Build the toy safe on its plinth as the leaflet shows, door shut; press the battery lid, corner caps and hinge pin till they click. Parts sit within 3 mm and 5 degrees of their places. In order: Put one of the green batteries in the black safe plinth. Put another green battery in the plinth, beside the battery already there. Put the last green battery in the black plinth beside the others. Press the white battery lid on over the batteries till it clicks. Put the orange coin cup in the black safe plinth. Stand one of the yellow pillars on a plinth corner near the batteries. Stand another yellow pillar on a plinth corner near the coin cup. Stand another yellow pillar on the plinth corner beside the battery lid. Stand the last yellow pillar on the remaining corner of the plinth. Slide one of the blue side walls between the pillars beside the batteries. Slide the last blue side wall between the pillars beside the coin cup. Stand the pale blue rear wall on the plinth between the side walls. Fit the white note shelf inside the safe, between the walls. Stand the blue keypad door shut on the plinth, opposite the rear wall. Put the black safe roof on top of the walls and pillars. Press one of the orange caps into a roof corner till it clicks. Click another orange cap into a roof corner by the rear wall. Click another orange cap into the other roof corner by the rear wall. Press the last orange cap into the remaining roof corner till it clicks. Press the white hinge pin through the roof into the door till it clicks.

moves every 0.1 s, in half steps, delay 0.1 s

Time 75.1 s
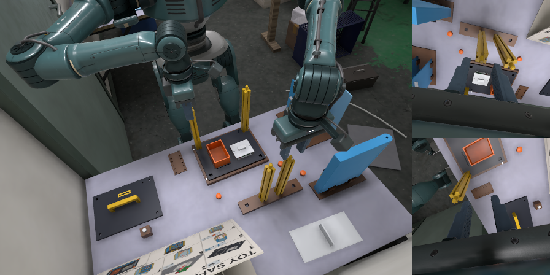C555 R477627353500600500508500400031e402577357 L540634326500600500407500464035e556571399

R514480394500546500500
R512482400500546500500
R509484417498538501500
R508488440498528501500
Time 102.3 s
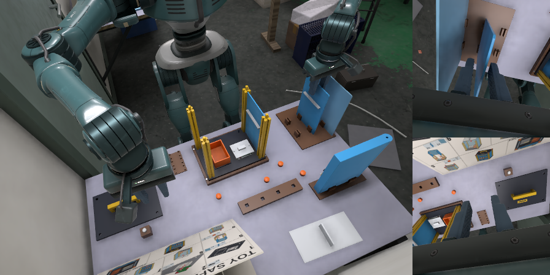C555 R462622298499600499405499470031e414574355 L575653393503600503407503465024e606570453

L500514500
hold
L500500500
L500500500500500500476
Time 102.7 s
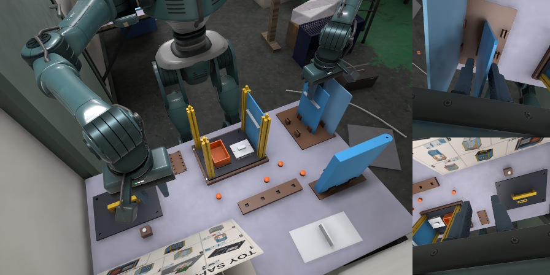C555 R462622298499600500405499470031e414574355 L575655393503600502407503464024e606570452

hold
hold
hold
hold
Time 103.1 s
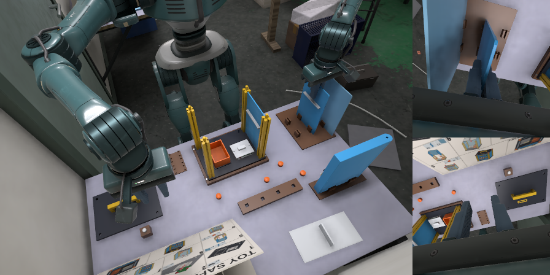C555 R462622298499600500405499470031e414574355 L575655393503600502407503465003e606570452

hold
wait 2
L500484500
L499468498
L496456497500504500500
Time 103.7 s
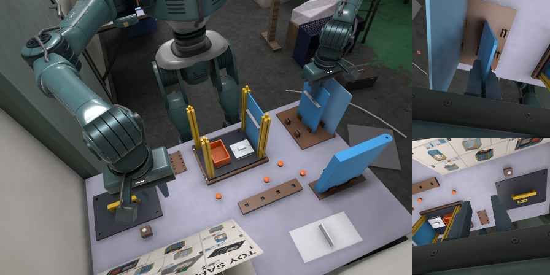C555 R462622298499600500405499470031e414574355 L575652393503600502407503464003e606569453

L490454489500510500500
L472456467500532500500
L455460447503552501500
L446460433503566501500e469474426
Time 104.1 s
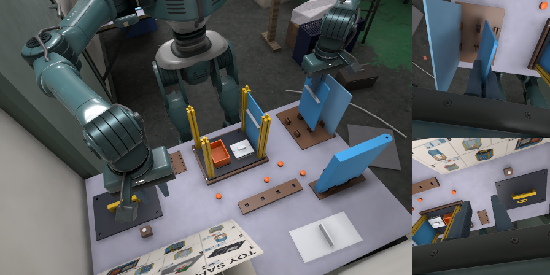C555 R462622298499600499405499470031e414574355 L569643387503600502401503485003e604566447

L441458429501570502500e465476426
L439456428500572500500e458476425
L439458428500572500500
L441458427500572500500
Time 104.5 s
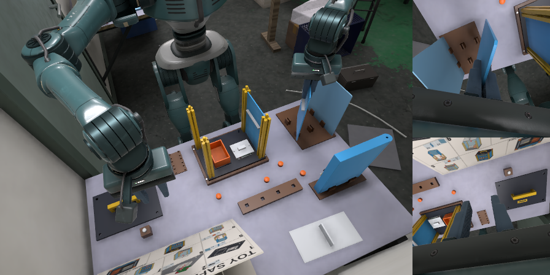C555 R462622298499600499405499470031e414574355 L557634372504600502407503536003e595561431

L439458428501572502500
L439458432500572500500
L437458438500574500500e442486442
L434458446500574500500
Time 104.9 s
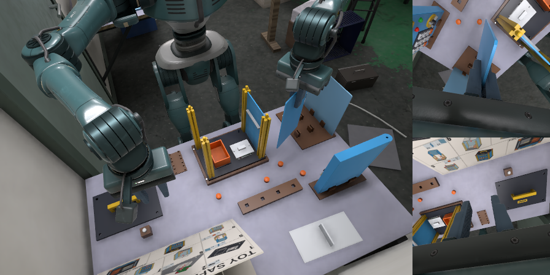C555 R462622298499600499405499470031e414574355 L544626357504600501438502578003e584559418

L429456457499572498500
L426458473501572497500
L420456484501572497500
L416456498500572500500e452478477
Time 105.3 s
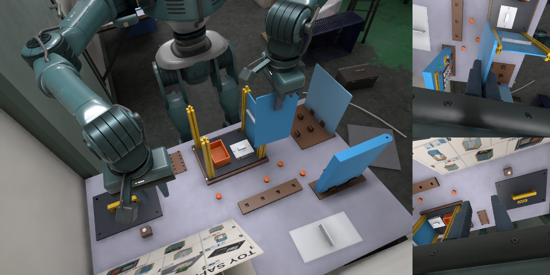C555 R462622298499600500405499470031e414574355 L528616350505600500486501599003e572557409

L412458511500572500500
L410458517500572500500
L408458518500572500500
L408458518501572497500e447480484
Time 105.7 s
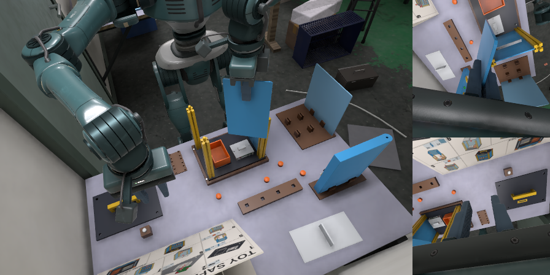C555 R462622298499600500405499470031e414574355 L510607353505600497538501592003e563553405

L408458518501572497500e443480484
L408456518499572498500e442482487
L411460518500570500500e440486488
L419464517500564500500e444488490
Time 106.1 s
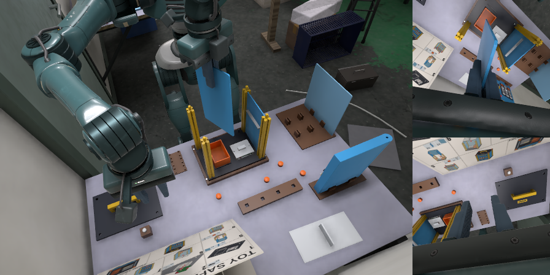C555 R462622298499600500405499470031e414574355 L490599357504600495579500561003e550549402

L430472513500554500500e449492492
L455492509500536500500
L478508505500518500500
L494512501
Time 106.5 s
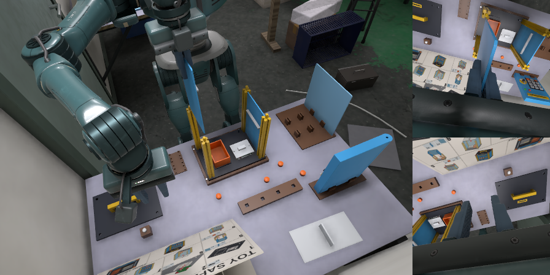C555 R462622298499600500405499470031e414574355 L480596359503600494593500536003e542549401

hold
hold
hold
hold
L502504499
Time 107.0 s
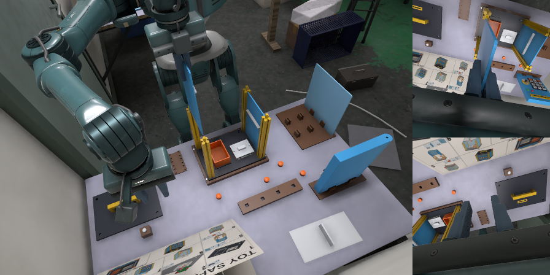C555 R462622298499600500405499470031e414574355 L480597359503600494593500536003e542549401

L502508499
L502510499
L500510500
L498510501
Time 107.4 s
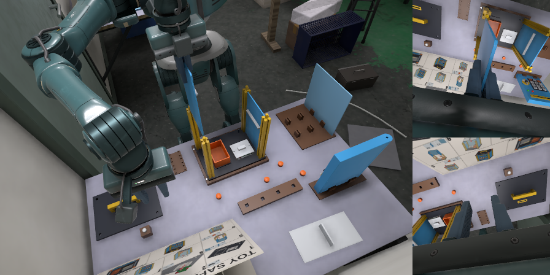C555 R462622298499600500405499470031e414574355 L480599359503600494593500536003e543550400

L499510503
L499512503
L501512502
L500508500
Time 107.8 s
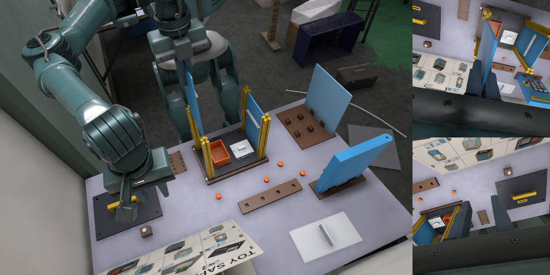C555 R462622298499600500405499470031e414574355 L480601359503600494593500536003e543552400

hold
hold
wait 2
L502512495503500501500
L503528492505500502500
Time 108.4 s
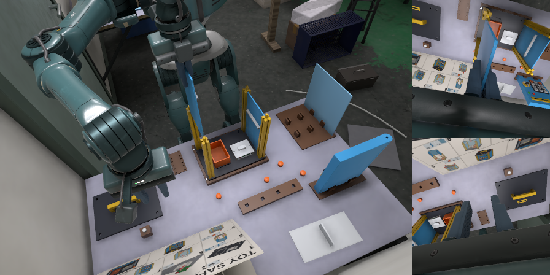C555 R462622298499600499405499470031e414574355 L480603359502600495593500536003e543552400

L504548489506500504500
L504562489506500504500e502532490
L503580492e502536490
L499594498e504544491
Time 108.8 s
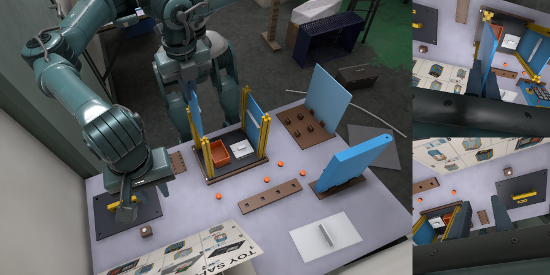C555 R462622298499600499405499470031e414574355 L481615356501600499593500536003e544559398

L498602501e502550490
L500602500e500552491
L500600500e502552495
L501596502e497550495
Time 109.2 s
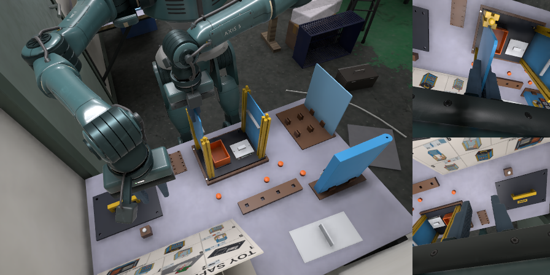C555 R462622298499600499405499470031e414574355 L480637357500600499593500536003e544570396

L500578500e494538496
L500558500e497530499
L500538500
L500522500
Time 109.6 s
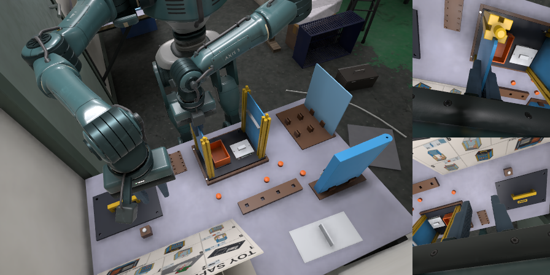C555 R462622298499600500405499470031e414574355 L480650357500600499593500536003e543577395

L500510500
hold
hold
R500500500 L500502500500500500517
hold
